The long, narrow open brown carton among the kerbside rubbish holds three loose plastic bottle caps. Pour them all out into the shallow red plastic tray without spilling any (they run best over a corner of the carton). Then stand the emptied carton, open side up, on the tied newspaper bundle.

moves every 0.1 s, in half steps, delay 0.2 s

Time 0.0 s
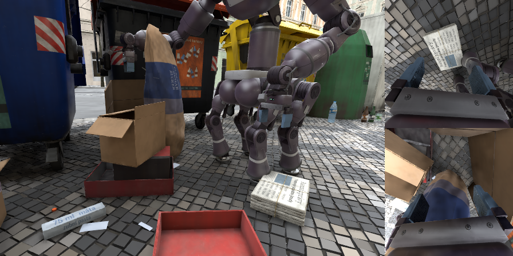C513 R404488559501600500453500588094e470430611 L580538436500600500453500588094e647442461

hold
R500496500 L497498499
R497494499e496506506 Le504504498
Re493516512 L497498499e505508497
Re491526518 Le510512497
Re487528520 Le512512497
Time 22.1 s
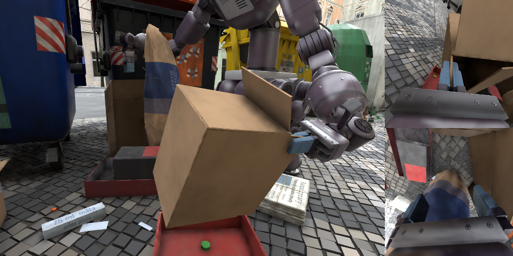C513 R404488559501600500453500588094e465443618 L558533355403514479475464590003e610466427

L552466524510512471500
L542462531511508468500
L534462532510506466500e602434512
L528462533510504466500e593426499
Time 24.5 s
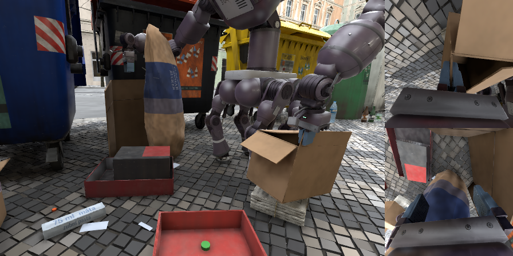C513 R404488559501600500453500588094e465443618 L595549405512597519457488589003e638432406

L501534515503498496500
L500516504
hold
L502502499500500500500
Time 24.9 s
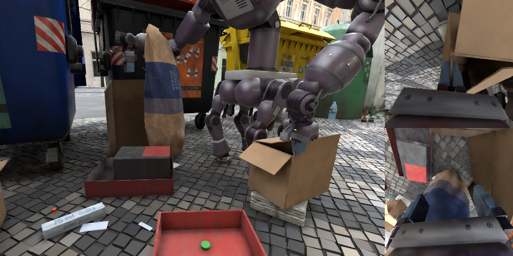C513 R404488559501600500453500588094e465443618 L596559413521596519453493588004e634442412

hold
hold
L502500499501500497527
L502498499501500497534
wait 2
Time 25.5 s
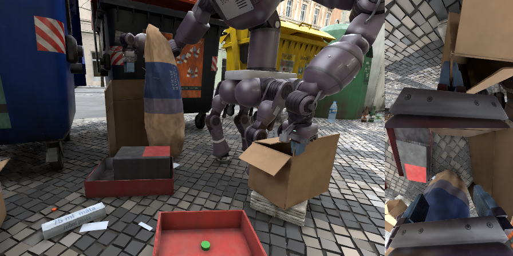C513 R404488559501600500453500588094e465443618 L595559413521596519453493588003e634442412

hold
L499500498500500500514
hold
hold
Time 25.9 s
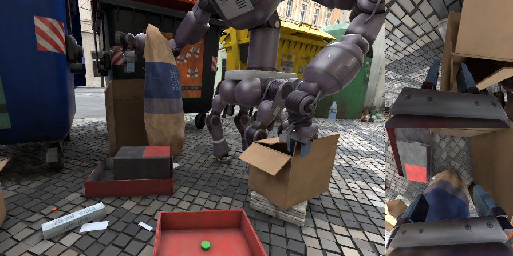C513 R404488559501600500453500588094e465443618 L596559413521596520453493588037e634442411

hold
L500496500
L496480497
L492460493
L485440487
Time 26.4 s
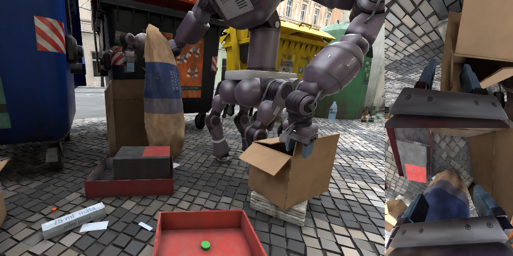C513 R404488559501600500453500588094e465443618 L596558413521596520452493588052e634441411

L482428486
L481422485
L483424484
L485436487
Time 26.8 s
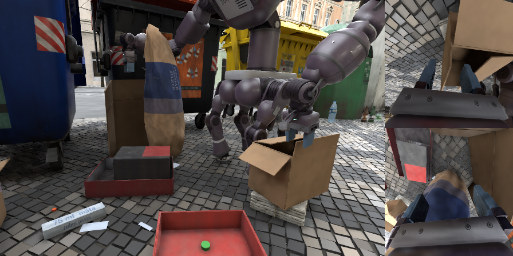C513 R404488559501600500453500588094e465443618 L593547410521596519453493588052e637434407

L489454492
L494476496
hold
hold
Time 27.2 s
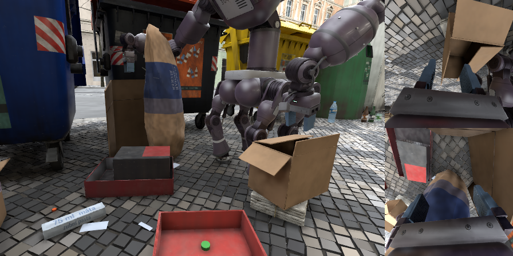C513 R404488559501600500453500588094e465443618 L590533408521596519452493588052e638424401

L499500498
hold
hold
hold
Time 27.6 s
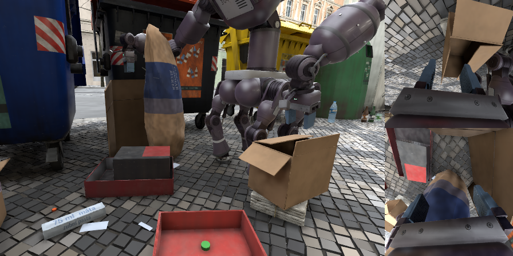C513 R404488559501600500453500588094e465443618 L590532408521596520452493588052e638424401

hold
hold
hold
hold
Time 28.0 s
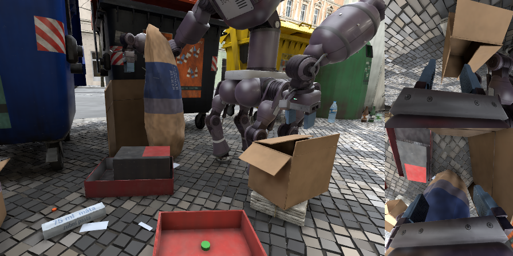C513 R404488559501600500453500588094e465443618 L590532407521596520452493588052e638424401

done
